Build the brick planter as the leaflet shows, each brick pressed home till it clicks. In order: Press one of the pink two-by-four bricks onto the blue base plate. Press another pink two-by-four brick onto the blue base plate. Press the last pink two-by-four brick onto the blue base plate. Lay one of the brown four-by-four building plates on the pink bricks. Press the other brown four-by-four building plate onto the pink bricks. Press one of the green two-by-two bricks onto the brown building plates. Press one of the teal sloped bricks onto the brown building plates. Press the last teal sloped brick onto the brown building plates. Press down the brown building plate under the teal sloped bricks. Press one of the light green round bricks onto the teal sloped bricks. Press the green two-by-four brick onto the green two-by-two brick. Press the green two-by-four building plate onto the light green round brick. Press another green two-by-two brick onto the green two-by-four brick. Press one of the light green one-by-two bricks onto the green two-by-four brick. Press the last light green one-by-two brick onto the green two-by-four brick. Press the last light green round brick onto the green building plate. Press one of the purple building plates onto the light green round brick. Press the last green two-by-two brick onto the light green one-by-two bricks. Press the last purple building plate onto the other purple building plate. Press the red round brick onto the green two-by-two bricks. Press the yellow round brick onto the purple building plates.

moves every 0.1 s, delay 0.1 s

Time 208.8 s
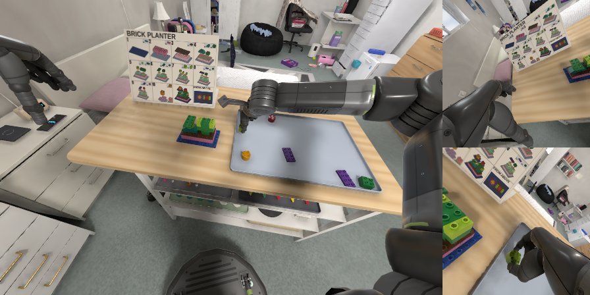C551 R523599360500600501498499600014t515526624i516566625m506545563r490542557l478541551e596533305 L416546315501600500522500402096t515512623i521394624m504394625r487393622l472396602e377549251 E489540

R465470511500504500500
R459472512500504500500
R454475509500504500500e451486513
R452477505500504500500e450487510
R451481499501504500500e449490508
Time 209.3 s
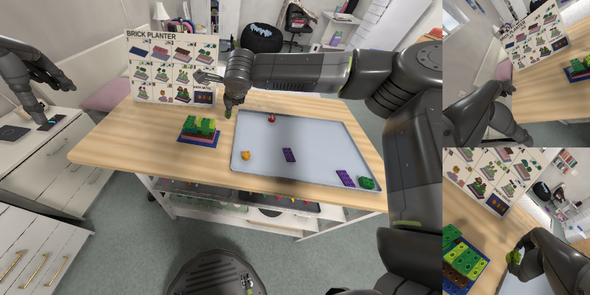C551 R506586365500600500505500600014t515526624i516566625m506545563r490542556l478541551e579526310 L416546315501600500522500402096t515512623i521394624m504394625r487393622l472396602e377549251 E489540

R451485494501505500500e451493505
R451490488500505500500e450494503
R452494484500504501500
R459502482501503501500
R468509484501503500500
